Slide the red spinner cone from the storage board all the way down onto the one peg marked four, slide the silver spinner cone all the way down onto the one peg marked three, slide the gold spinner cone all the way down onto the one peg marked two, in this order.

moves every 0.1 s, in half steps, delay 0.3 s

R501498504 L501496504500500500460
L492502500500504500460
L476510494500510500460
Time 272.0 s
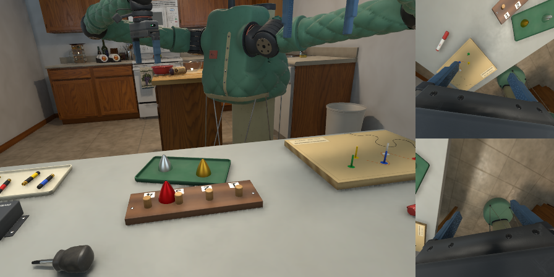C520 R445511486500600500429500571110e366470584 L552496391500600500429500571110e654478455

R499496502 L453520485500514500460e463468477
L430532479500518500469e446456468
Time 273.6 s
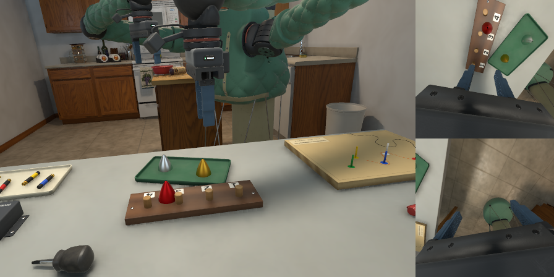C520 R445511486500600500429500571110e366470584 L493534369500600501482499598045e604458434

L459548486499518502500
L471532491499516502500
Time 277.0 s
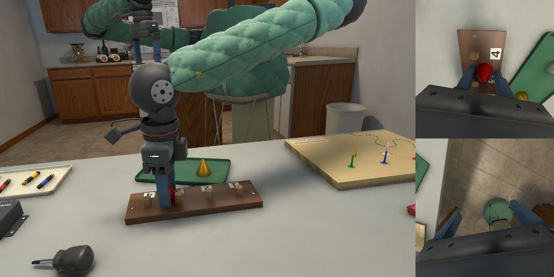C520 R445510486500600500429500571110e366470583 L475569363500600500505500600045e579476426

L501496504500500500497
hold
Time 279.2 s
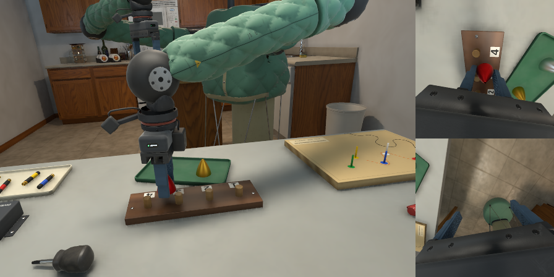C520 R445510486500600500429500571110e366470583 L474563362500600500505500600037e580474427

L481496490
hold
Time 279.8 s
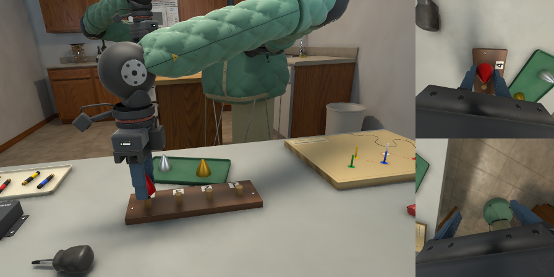C520 R445511486500600500429500571110e366470583 L466561357500600500505500600037e569474426

hold
L501496502
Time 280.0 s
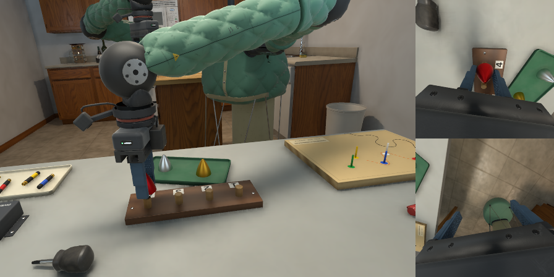C520 R445510486500600500429500571110e366470583 L466561357500600500505500600037e569474426

L501502502
L502512501
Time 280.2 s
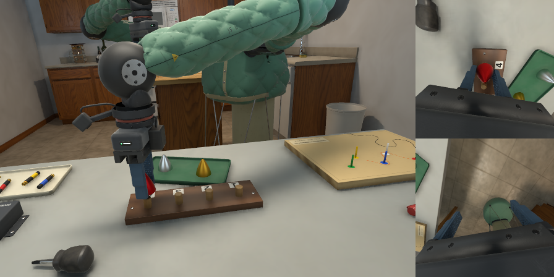C520 R445511486500600500429500571110e366470584 L466561357500600500505500600037e569474426

L502520501
L501522502
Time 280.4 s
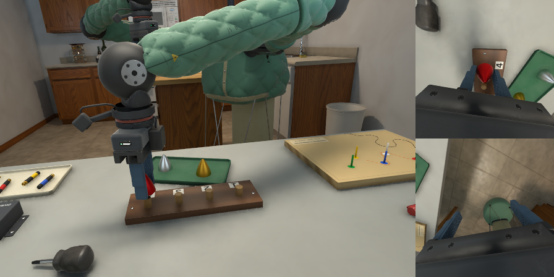C520 R445511486500600500429500571110e366470583 L466561357500600500505500600037e569474426

L501520502
L501516502
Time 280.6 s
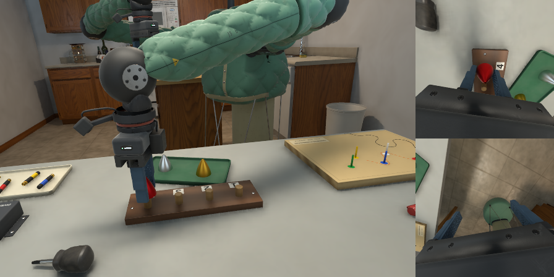C520 R445510486500600500429500571110e366470583 L466563357500600500505500600037e569475426

L501510504500500500497
L499504504
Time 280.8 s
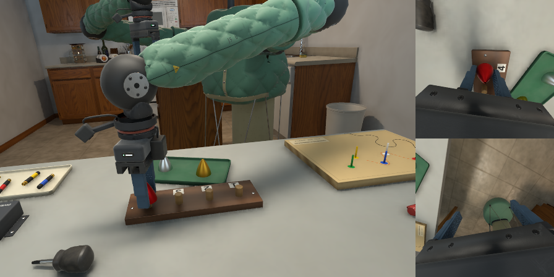C520 R445510486500600500429500571110e366470583 L466566356500600500505500600036e568476426

L499500504
L501500504500500500509
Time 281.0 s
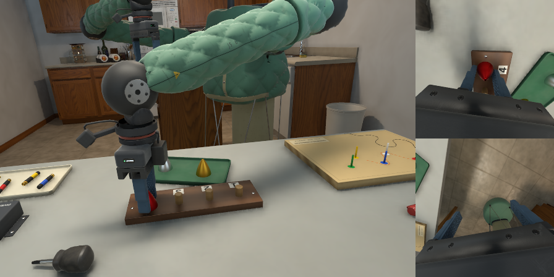C520 R445511486500600500429500571110e366470583 L466568356500600500505500600036e568478426

L501500502500500500510
hold
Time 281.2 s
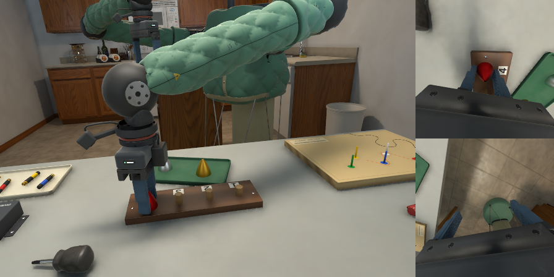C520 R445510486500600500429500571110e366470583 L466568356500600500505500600035e568478426

hold
L501496504
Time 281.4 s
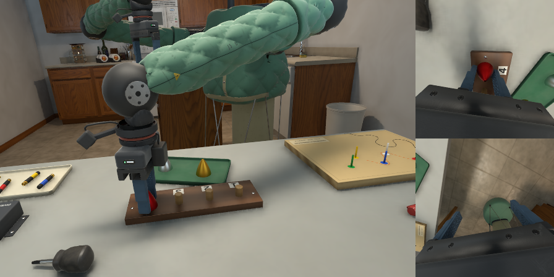C520 R445510486500600500429500571110e366470583 L466568356500600500505500600035e568478426

hold
hold
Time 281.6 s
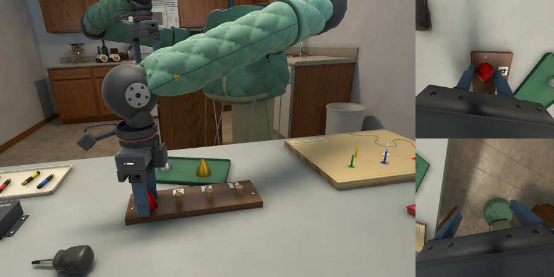C520 R445511486500600500429500571110e366470583 L466569356500600500505500600045e568479426

L501478504e475500500
L501460504e480492501
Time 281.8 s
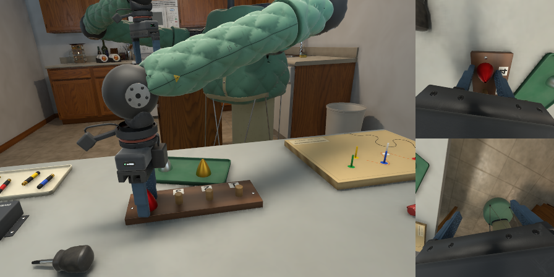C520 R445511486500600500429500571110e366470583 L466569356500600500505500600045e568479426

L500436508e486486502
L501426518e495480503
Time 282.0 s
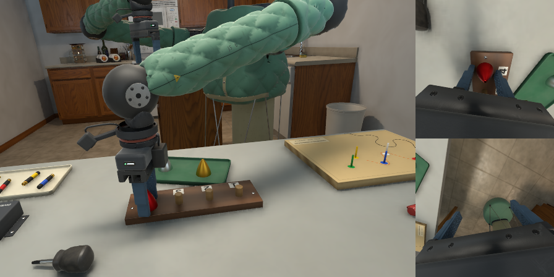C520 R445510486500600500429500571110e366470583 L466569356500600500505500600045e568478426

L500440549500498500500e512478505
L503468582e521484503
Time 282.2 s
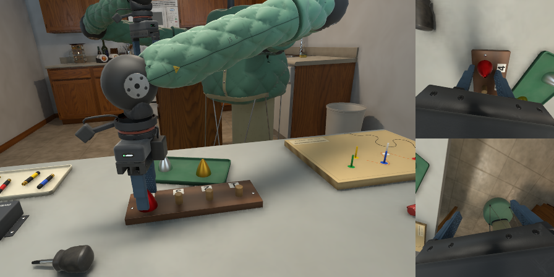C520 R445510486500600500429500571110e366470583 L466564357500600500505500600045e568476426

L503488600500498500500e528490503
L500494605500498500500e521492503
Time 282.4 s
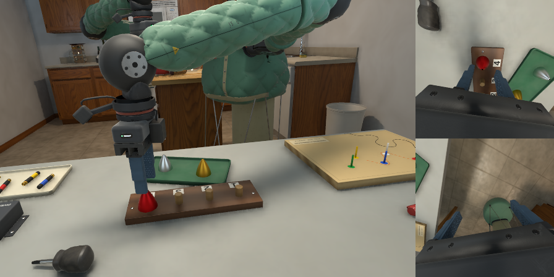C520 R445510486500600500429500571110e366470583 L466556359500600500505500600045e570473427

L500502605500498500500
L500504603500496500500
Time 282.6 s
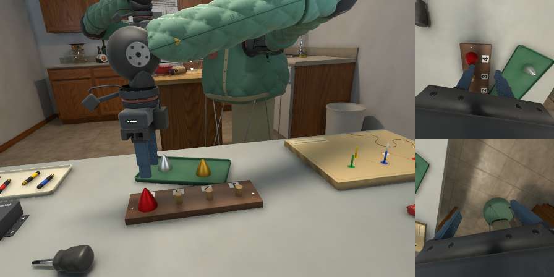C520 R445510486500600500429500571110e366470583 L466554369500600500504500600045e575469427

L502510595
L501514584502498499500e498504499
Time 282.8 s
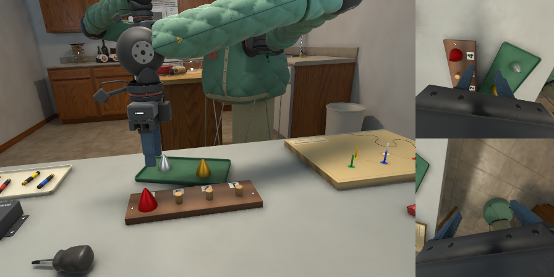C520 R445510486500600500429500571110e366470583 L466554380500600499504501600045e580467428

L503514559502498499500
L502510539502498499500
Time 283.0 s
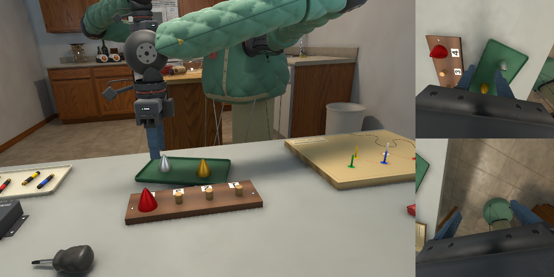C520 R445510486500600500429500571110e366470583 L466555390500600499502501600045e583467428

L502506522
hold
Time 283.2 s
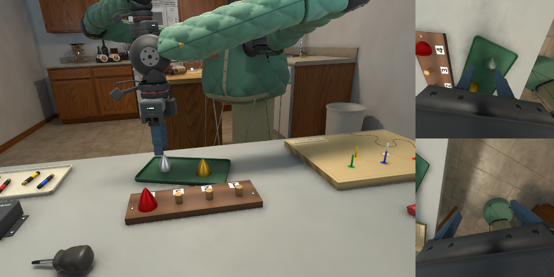C520 R445510486500600500429500571110e366470583 L467557398500600499501501600045e585467429

hold
hold
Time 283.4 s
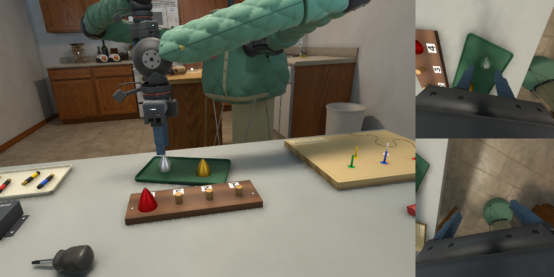C520 R445510486500600500429500571110e366470583 L467559401500600500501500600045e586467429

hold
hold
hold
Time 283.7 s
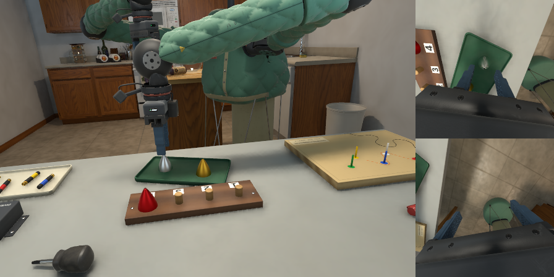C520 R445510486500600500429500571110e366470583 L467559402500600500501500600045e586467429

L499496502
hold
L499496502
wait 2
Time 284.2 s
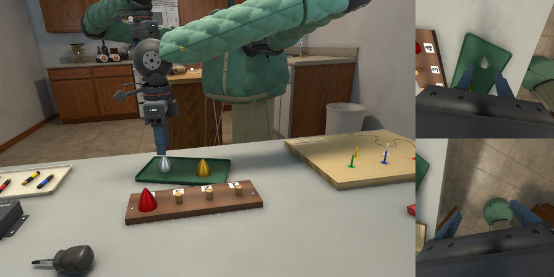C520 R445510486500600500429500571110e366470583 L467559402500600500501500600045e586467429

L501510502
L501526502498498501500
L501542502
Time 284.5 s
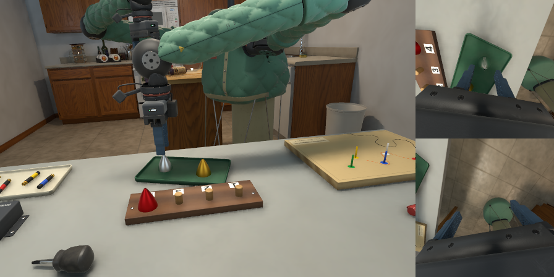C520 R445510486500600500429500571110e366470583 L467559402500600500501500600045e586467429

L501548502e471522493
L502542501
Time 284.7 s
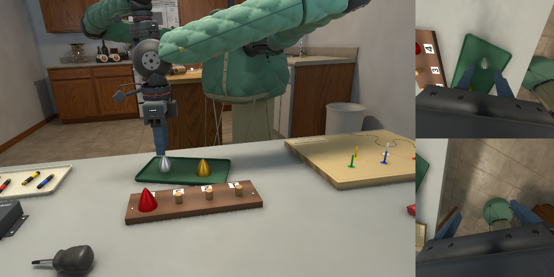C520 R445510486500600500429500571110e366470583 L467560402500600500501500600045e586467429

L501524502
L501512504
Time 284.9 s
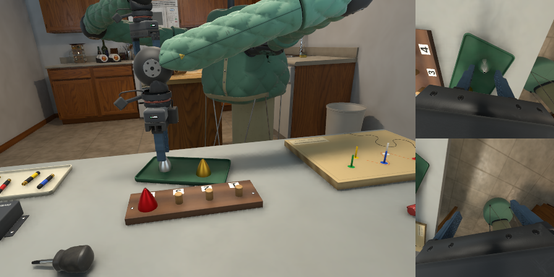C520 R445510486500600500429500571110e366470583 L466564401500600500500500600045e585469428

hold
hold
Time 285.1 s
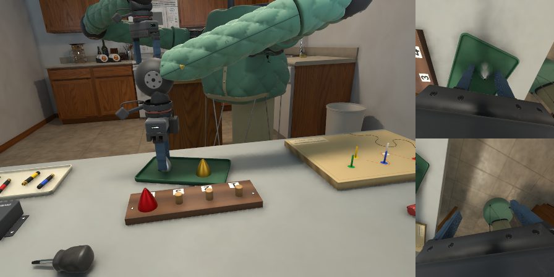C520 R445511486500600500429500571110e366470583 L467570401500600500500500600045e584471428

L501496502500500500497
L501496502500500500496
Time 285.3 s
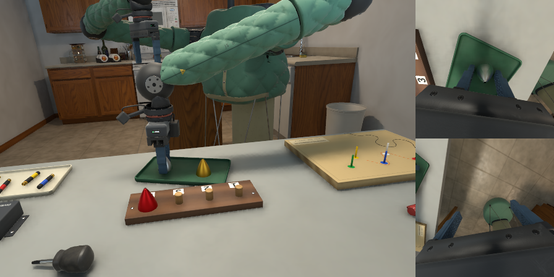C520 R445510486500600500429500571110e366470583 L467572401500600500500500600045e584471428

hold
L501496504500500500497
hold
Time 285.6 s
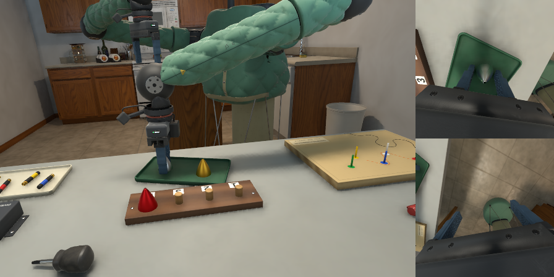C520 R445510486500600500429500571110e366470583 L467572401500600500500500600045e584472428

L501496502500500500497
hold
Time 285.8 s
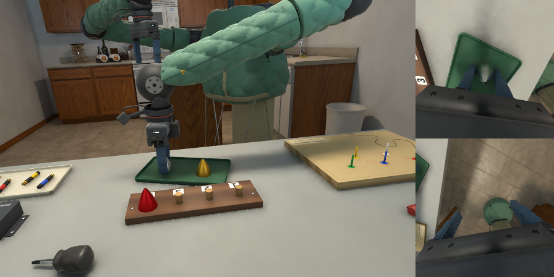C520 R445510486500600500429500571110e366470583 L467572401500600500500500600041e584472428

hold
hold
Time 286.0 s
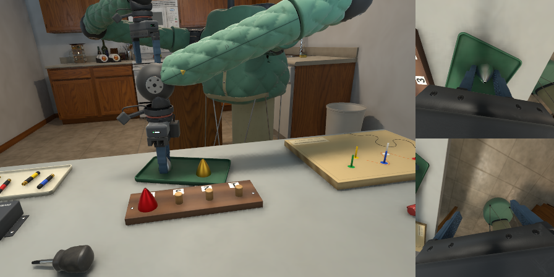C520 R445510486500600500429500571110e366470583 L467572401500600500500500600038e584472428

hold
L501494504
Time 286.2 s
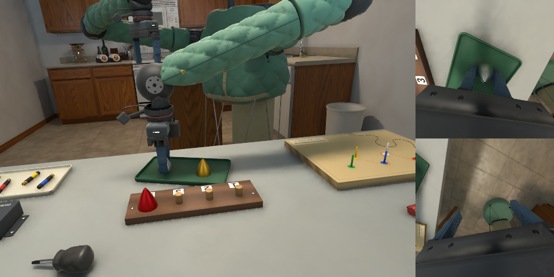C520 R445510486500600500429500571110e366470583 L467572401500600500500500600037e584472428

L501488504
L501476502
L501462502
L501440498e490480503
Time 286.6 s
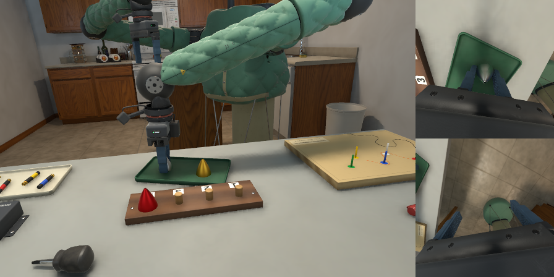C520 R445511486500600500429500571110e366470583 L467571401500600500500500600037e584472428

L503428489
L514436457
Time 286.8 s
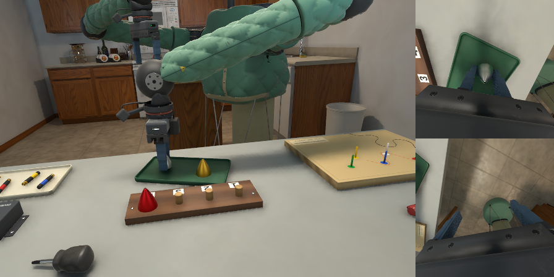C520 R445511486500600500429500571110e366470583 L467569401500600500500500600037e584471428

L527460427499502498500
L531478405e487508497
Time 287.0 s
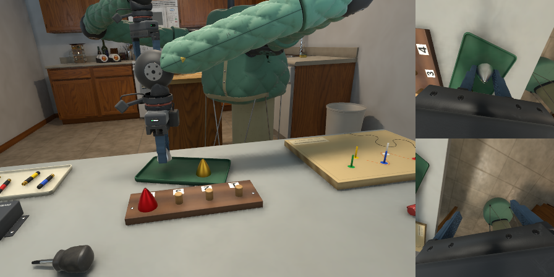C520 R445510486500600500429500571110e366470583 L467562401500600500500500600037e585469428

L532492401e480512495
L534496398e476516494
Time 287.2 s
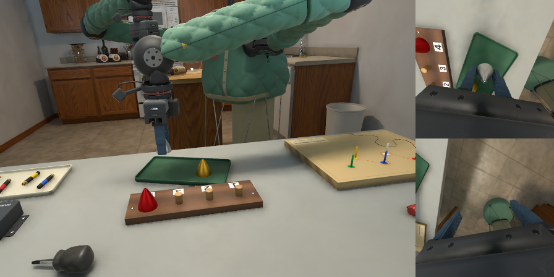C520 R445510486500600500429500571110e366470583 L469557395500600500500500600037e587467429

L533496403
L529498414
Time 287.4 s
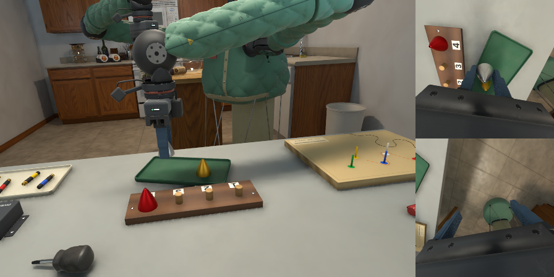C520 R445511486500600500429500571110e366470583 L472555384500600500501500600037e587467429

L525508428
L515520455
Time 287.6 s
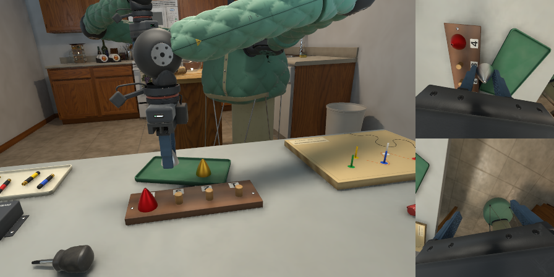C520 R445511486500600500429500571110e366470583 L476555373500600500501500600037e587468429

L507524480e467518494
L503516497
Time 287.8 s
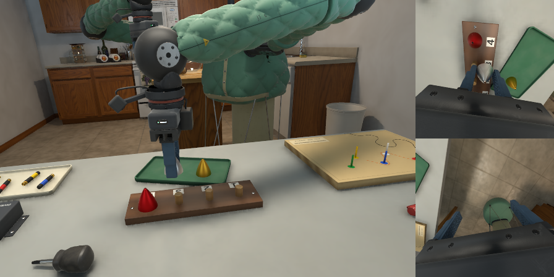C520 R445510486500600500429500571110e366470584 L479556364500600500501500600037e586470428

hold
hold
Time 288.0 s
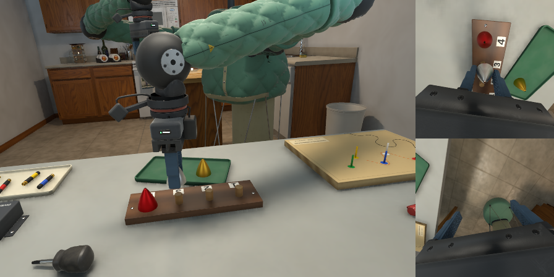C520 R445510486500600500429500571110e366470584 L480559359500600500501500600037e584472427

hold
hold
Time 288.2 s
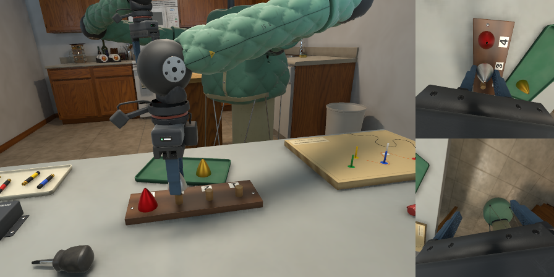C520 R445511486500600500429500571110e366470584 L480561359500600500501500600037e584472427

L501508502
L500520500
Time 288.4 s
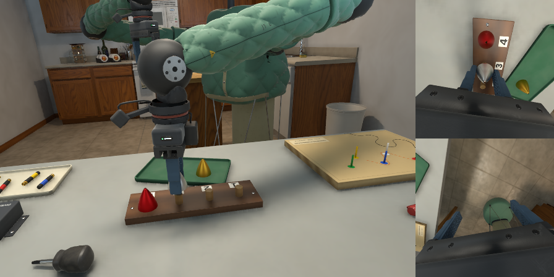C520 R445510486500600500429500571110e366470584 L480560359500600500501500600037e584472427

L500526500
L501524502
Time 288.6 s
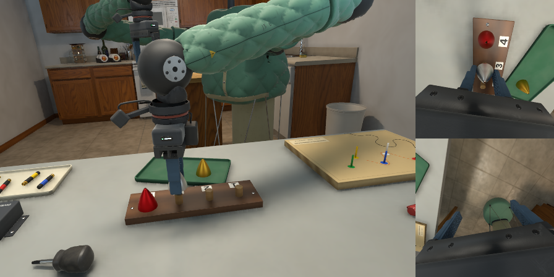C520 R445510486500600500429500571110e366470583 L480561359500600500501500600037e584473427

L501520504
L501514504
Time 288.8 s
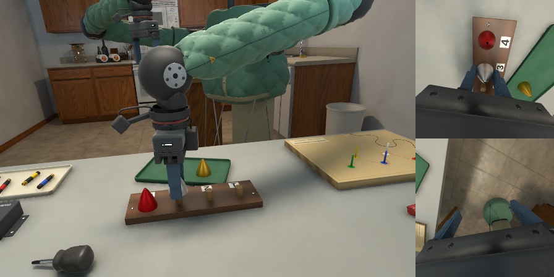C520 R445510486500600500429500571110e366470584 L480564359500600500501500600037e583474427

L501508504
hold
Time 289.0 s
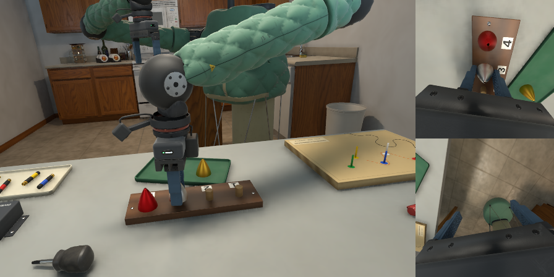C520 R445511486500600500429500571110e366470584 L480567358500600500501500600037e583475427

L501498502
L501498502500500500508
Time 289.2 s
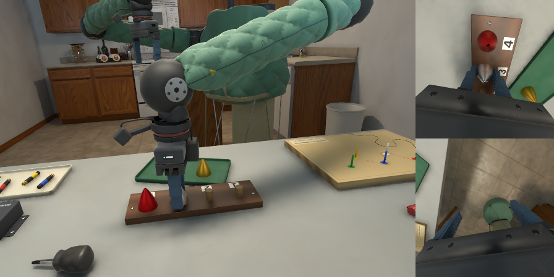C520 R445510486500600500429500571110e366470584 L480568359500600500501500600037e583476427

hold
hold
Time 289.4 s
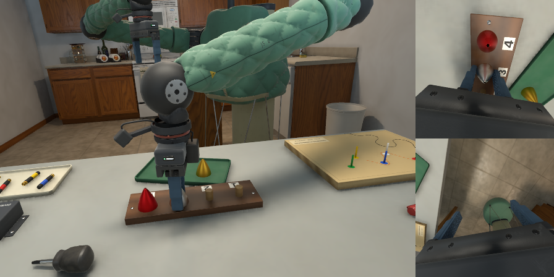C520 R445510486500600500429500571110e366470584 L480569359500600500501500600037e583477427

hold
hold
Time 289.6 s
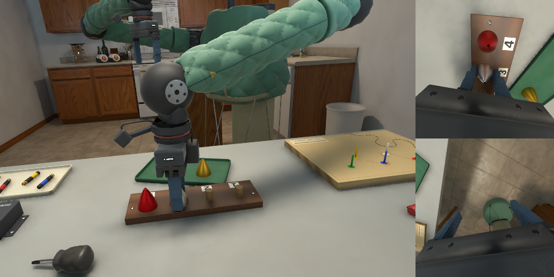C520 R445510486500600500429500571110e366470584 L480569358500600500501500600037e583477427

hold
L499478504e479496499
L499458504
L501434510
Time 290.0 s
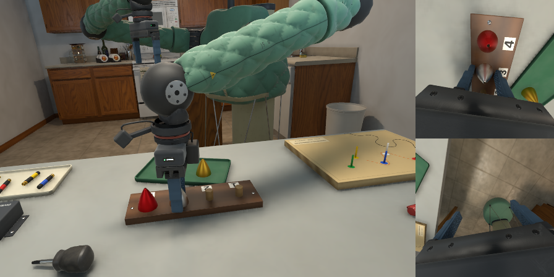C520 R445510486500600500429500571110e366470584 L480569359500600500501500600045e583477427

L507424521
L517440551e524480506
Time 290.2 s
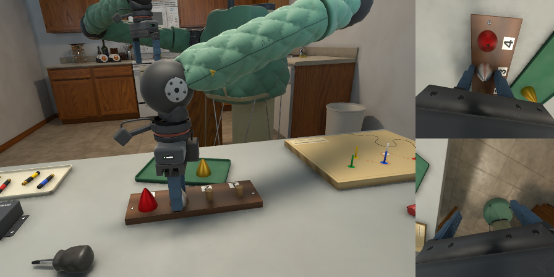C520 R445511486500600500429500571110e366470584 L480567359500600500501500600045e583476427

L527470582e544486509
L533490597e552498509
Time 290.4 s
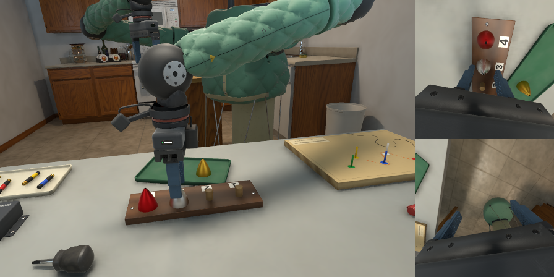C520 R445511486500600500429500571110e366470584 L480560360500600500501500600045e584473427

L533500603e556516508
L528508594e547534504
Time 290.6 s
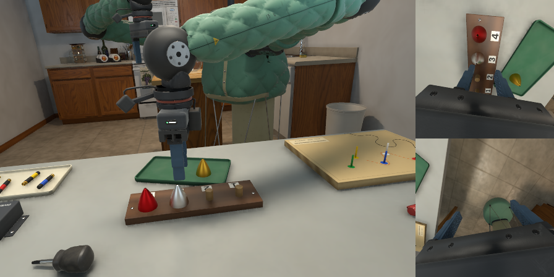C520 R445510486500600500429500571110e366470583 L483555366500600499501501600045e589470428

L525516580
L519516559
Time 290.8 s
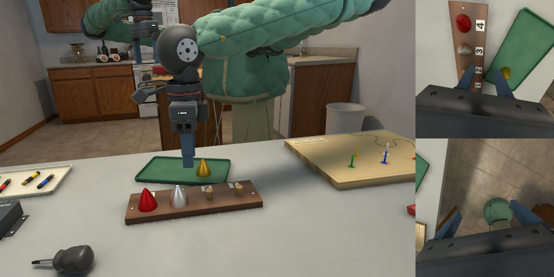C520 R445510486500600500429500571110e366470584 L486554376500600499501501600045e597469430

L512512540
L506506523
